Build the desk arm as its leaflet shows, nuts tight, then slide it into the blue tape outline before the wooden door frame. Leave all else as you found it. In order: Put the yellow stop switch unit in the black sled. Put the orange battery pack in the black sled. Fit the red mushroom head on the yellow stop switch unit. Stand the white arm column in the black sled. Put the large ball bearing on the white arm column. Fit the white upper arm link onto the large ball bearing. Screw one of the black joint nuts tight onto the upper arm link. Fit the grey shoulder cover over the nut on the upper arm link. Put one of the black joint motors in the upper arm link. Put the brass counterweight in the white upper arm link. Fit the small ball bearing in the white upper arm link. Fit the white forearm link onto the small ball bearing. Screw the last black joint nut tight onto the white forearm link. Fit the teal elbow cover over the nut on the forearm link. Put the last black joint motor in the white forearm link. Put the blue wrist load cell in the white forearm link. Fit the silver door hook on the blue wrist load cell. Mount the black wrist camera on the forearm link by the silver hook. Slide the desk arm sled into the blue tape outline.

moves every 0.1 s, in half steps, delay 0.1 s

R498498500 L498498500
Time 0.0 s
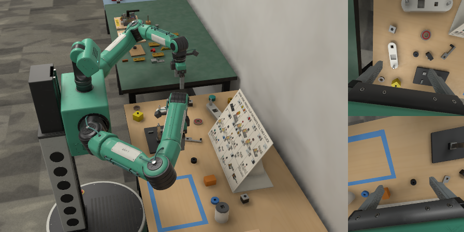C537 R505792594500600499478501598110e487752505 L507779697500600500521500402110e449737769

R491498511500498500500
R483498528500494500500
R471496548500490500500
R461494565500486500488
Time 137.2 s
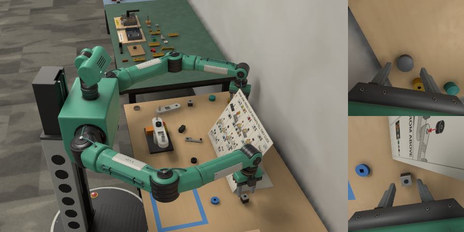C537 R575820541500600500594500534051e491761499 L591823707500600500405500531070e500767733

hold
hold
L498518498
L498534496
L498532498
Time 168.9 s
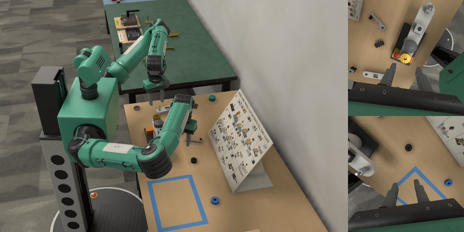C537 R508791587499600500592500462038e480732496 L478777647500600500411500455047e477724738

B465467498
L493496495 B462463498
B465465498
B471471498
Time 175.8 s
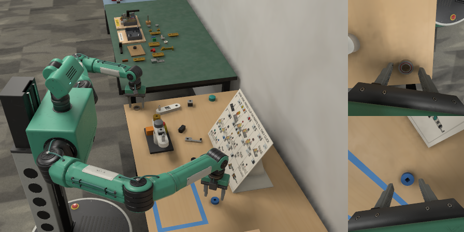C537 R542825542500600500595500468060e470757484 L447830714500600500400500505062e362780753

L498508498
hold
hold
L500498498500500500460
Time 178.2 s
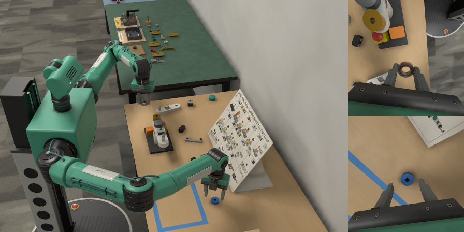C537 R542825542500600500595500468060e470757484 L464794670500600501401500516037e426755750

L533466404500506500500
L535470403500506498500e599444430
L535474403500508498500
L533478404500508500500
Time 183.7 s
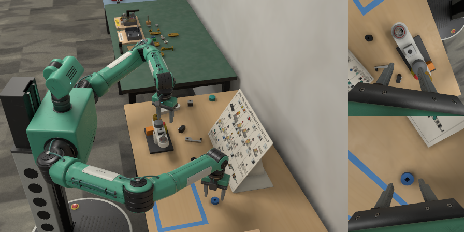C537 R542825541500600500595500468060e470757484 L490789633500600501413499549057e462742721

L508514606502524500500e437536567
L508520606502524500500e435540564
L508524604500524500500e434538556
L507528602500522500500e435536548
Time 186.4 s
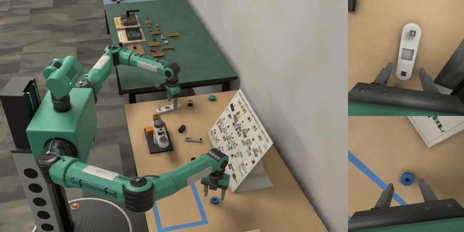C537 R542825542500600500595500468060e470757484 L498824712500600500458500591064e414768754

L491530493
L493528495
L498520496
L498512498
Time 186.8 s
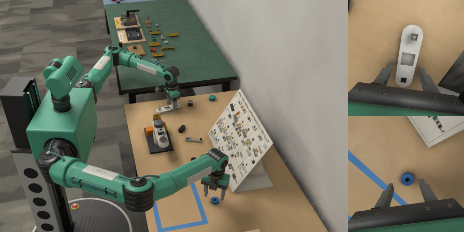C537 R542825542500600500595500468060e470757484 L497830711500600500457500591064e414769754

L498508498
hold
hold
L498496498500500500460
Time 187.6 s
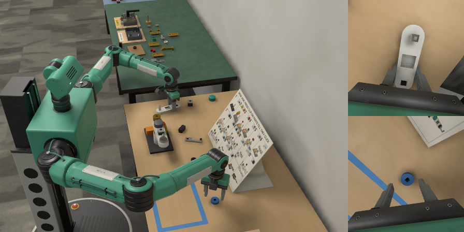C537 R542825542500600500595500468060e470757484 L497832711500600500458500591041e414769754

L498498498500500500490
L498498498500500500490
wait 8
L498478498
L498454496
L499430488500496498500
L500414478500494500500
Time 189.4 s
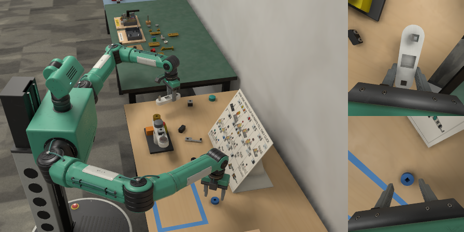C537 R542825541500600500595500468060e470757484 L497805702501600500447500585041e421762752

L502436411500470500500e565468472
L503448403500466500500
L503456399500464500500
L502464395498464500500
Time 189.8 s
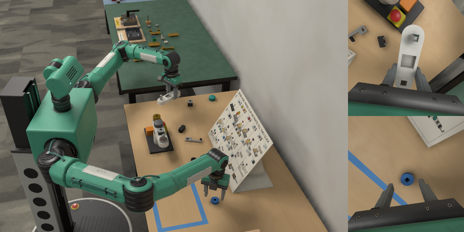C537 R542825542500600500595500468060e470757484 L498793685501600501430500572041e431757748

L502472395498464500500e571464452
L502478395500462500500e571464448
L504484395500462500500e570464442
L504488397498464500500
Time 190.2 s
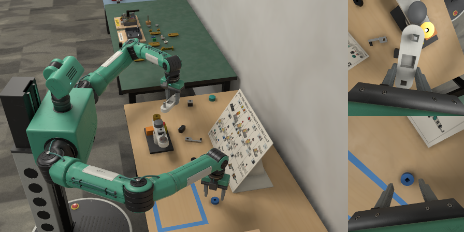C537 R542825542500600500595500468060e470757484 L499787662500600501413500549041e447749737

L502492397498464500500
L502496397500464498500
L502500397500464498500e560472423
L502502397498462500500e554472421
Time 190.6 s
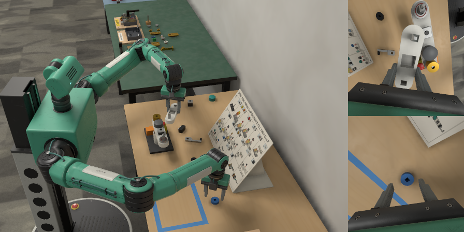C537 R542825541500600500595500468060e470757484 L500786636501600501402500520041e464741719

L502504395500462500500e553478416
L503506401500464500500e549482414
L502506413498470498500e538488427
L501506434498476498500e527492441
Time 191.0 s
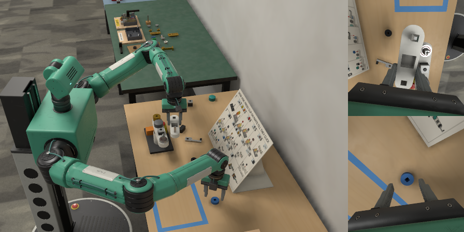C537 R542825541500600500595500468060e470757484 L501787613500600501400500491041e474736700

L499504454500482500500
L499502470500488500500
L500502486
hold
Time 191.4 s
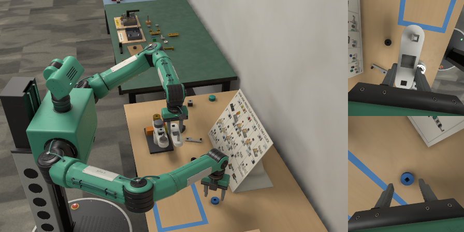C537 R542825541500600500595500468060e470757484 L501789604500600501402500479041e477735694

hold
hold
hold
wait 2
L496498502
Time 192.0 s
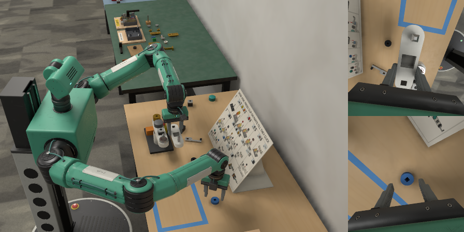C537 R542825541500600500595500468060e470757484 L501789604500600501402500480041e477735694

hold
hold
hold
L477498497498500500500
L459500491
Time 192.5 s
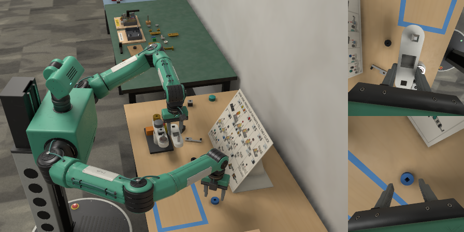C537 R542825541500600500595500468060e470757484 L501789604500600501402500480041e477735694

L454500489
L458500489
L467498492498502502500
L475500495
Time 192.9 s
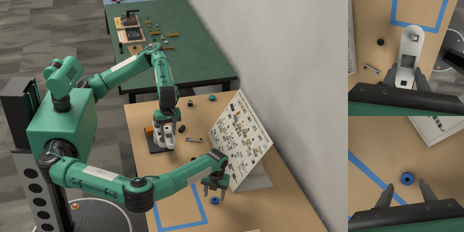C537 R542825541500600501595500468060e470757484 L491789602500600500402500480041e476735694

L486512500e502502498
L494524501
L498522500
L498518500
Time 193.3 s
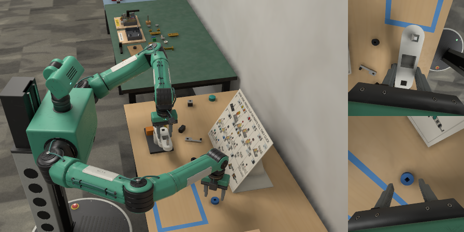C537 R542825541500600500595500468060e470757484 L489793601499600500402499480041e477736694

L498516500
L498514502
L498508502
hold
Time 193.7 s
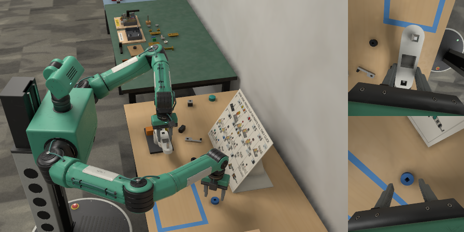C537 R542825541500600500595500468060e470757484 L489796601499600500402499480041e478737694

L498498500
hold
L498498500
L498504500
L498512500
L498516500
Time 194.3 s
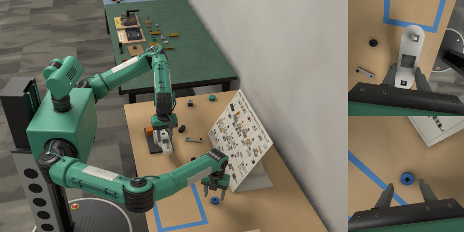C537 R542825541500600500595500468060e470757484 L489798601499600500402499480041e478738694

L498514500
hold
L498500500
hold
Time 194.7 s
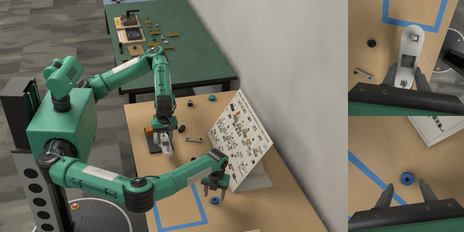C537 R542825541500600500595500468060e470757484 L489800601499600500402499480041e478739694

hold
L498498500500500500511
hold
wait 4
L498480502
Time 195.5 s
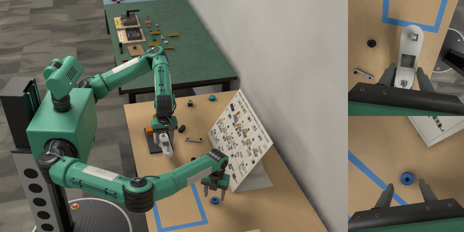C537 R542825541500600500595500468060e470757484 L489800601499600500402499480052e478739694

L502460502500498500500e494482499
L514448502500488498500e492474497
L531450505500476498500e492476497
L543466505500470500500
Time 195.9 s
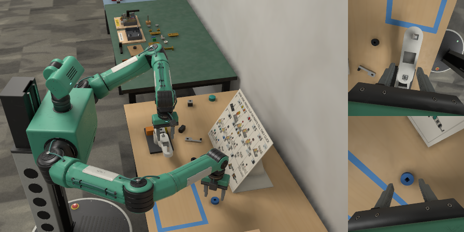C537 R542825541500600500595500468060e470757484 L492792601500600500403500474052e476734694

L549484507500466500500
L551502508500466500500
L549516509500466498500
L549534507500464498500
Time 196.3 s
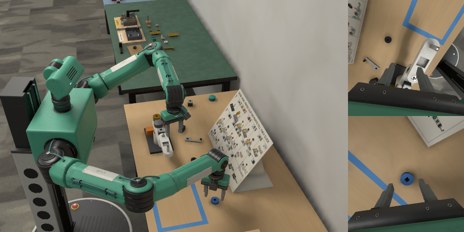C537 R542825541500600500595500468060e470757484 L501789602499600500412499453052e477734693

L549550507500466498500e513520488
L549568507500466500500e515528488
L547580507500468500500e517536488
L539588506500472498500
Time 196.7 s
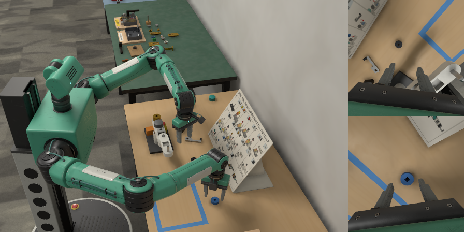C537 R542825541500600500595500468060e470757484 L514803604499600500430499429052e480741690

L533588504500478498500
L523574505500484498500
L515558504500488498500
L508538501500492498500
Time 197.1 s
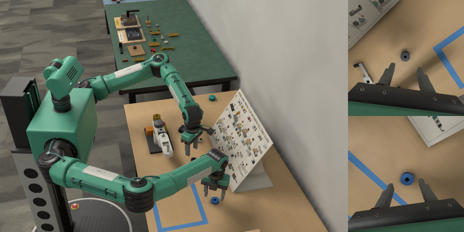C537 R542825541500600500595500468060e470757484 L521821605500600500442500419052e483750689

L506526501
L502512502500498500500
L498502500
hold
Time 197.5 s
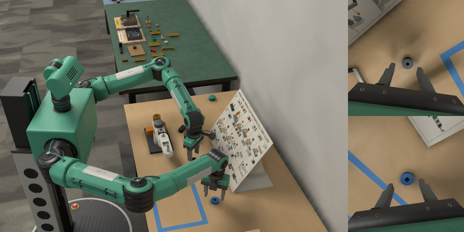C537 R542825541500600500595500468060e470757484 L523826605500600500444500417052e484752688

L498498500
L500500500500502500500e501496494
L500508498500512500500
L502516496500524500500
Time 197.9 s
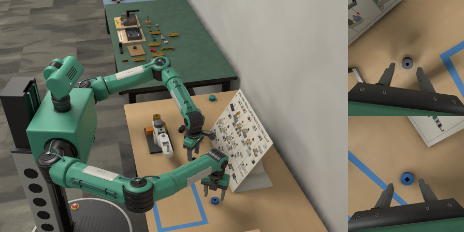C537 R542825541500600500595500468060e470757484 L523826605500600500443500418052e484751688

L501522494500528500500
L501520494500528500500
L500512498502516500500
L498506500
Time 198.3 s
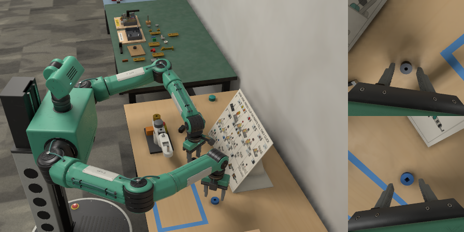C537 R542825541500600500595500468060e470757484 L523831603500600500428500431052e485755686

hold
L498500500
L498500500498502500460
L498500500498502500460
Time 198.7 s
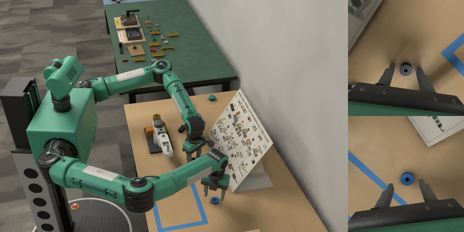C537 R542825541500600500595500468060e470757484 L523832603500600501427500431052e485755686

L498498502500500500460
L498498502500498500490
L498498500500500498490
L498498500500500498490
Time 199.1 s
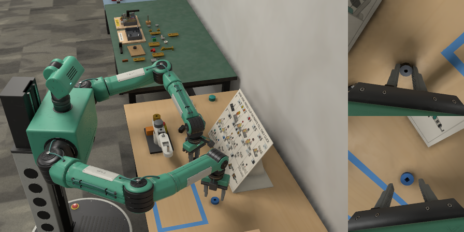C537 R542825541500600500595500468060e470757484 L523832604500600500427500431028e485755686

L498498500500500500500
hold
hold
hold
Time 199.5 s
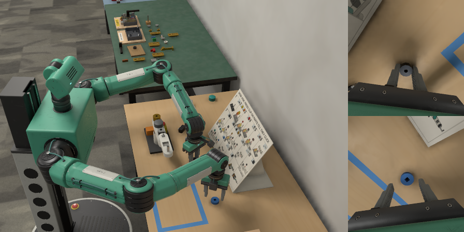C537 R542825541500600500595500468060e470757484 L523832603500600500427500432028e485755686

hold
L498478500
L496454500500498500500
L492430501500492500500e492464503
L486416502500486500500e490454501
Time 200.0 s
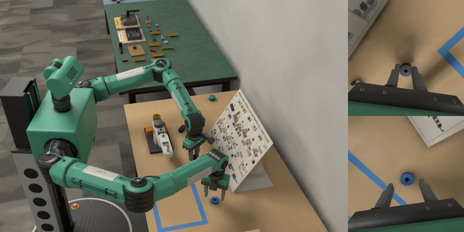C537 R542825541500600500595500468060e470757484 L523826603500600500428500430028e484753687

L478404502500476500500e487450506
L468402506500464500500e483450510
L457408507502450500500e479446510
L449420508502440500500e477448513
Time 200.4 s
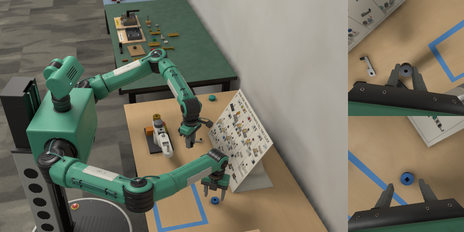C537 R542825541500600501595500468060e470757484 L518805604501600500446501416028e481741689

L446434506500434498500e475450513
L447450508500434500500
L447464508500436502500
L445470508500434500500
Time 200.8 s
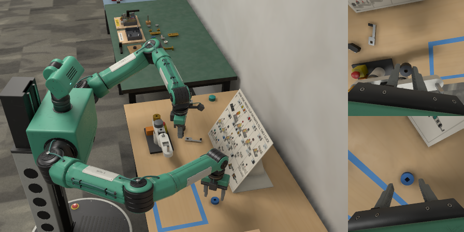C537 R542825541500600500595500468060e470757484 L505791606501600501499501400028e474728694

L445478508502434500500e477464509
L447486508502436500500e479466506
L448492506500438500500e481474506
L452496505500444500500e483478506
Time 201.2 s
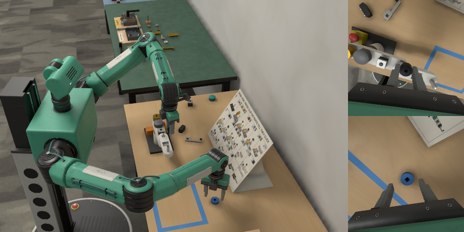C537 R542825541500600501595500468060e470757484 L493788608500600503547502412028e468721696

L462500506500456502500e488484503
L474500505500470502500
L486500502500484500500
hold
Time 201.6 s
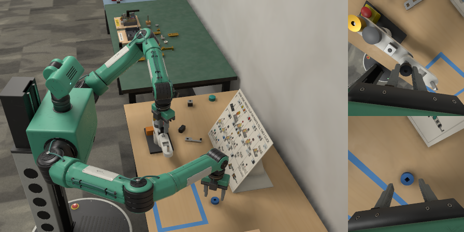C537 R542825541500600500595500468060e470757484 L487789609499600503566503425028e466718697

hold
L498508500
L498518500498500498500
L500518500
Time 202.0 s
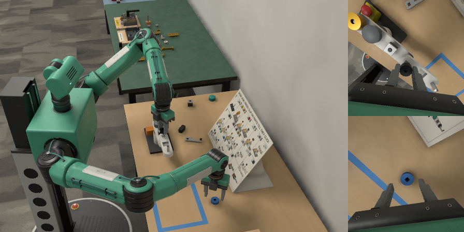C537 R542825541500600500595500468060e470757484 L487791609500600502567502426028e466718697

L500512500
L498514500
L496516500
hold
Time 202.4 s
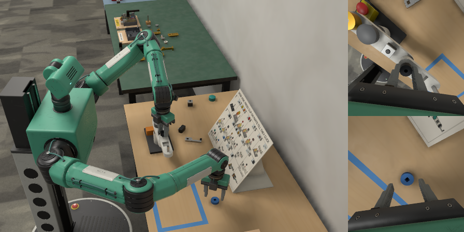C537 R542825541500600500595500468060e470757484 L487795609500600502567502426028e467720697

hold
hold
L498502500
L498504500500508500500
L500504502500544502500
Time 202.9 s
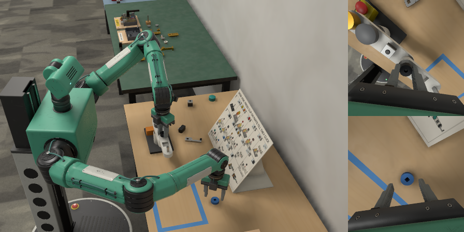C537 R542825541500600500595500468060e470757484 L487795609500600502565502424028e468720697

L500504502500582502500e515528504
L498504502500602502500
L498504500500604502500
L498504500500604502500e515532504
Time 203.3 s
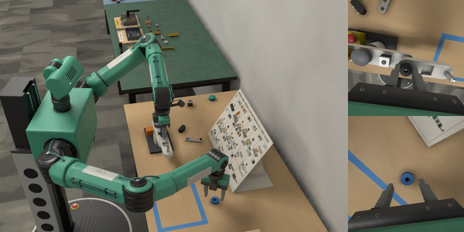C537 R542825541500600500595500468060e470757484 L487795609500600502501502400028e471727699

L498502502500606502500
L498504502500606502500
L498504502500604502500e514532498
L498504502500604502500
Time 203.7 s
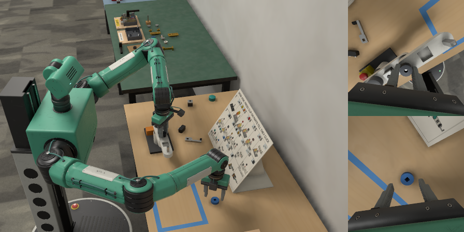C537 R542825541500600500595500468060e470757484 L487795608500600502429501430028e473733700

L498504502500604502500e512528499
L498504502502606502500
L498504502502606502500
L498504502500604502500e508524499
